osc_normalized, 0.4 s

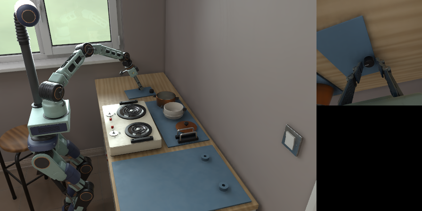R 629 442 38, 41 2 -91, -6 100 0, 48. Base. Camera 268 -1572 1009, 21 84 -49, 97 -25 0

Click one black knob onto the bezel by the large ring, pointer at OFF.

[0.001, 0.000, -0.008, 0.000, 0.000, 0.000, 0.67, 0.000, 0.000, 0.000]
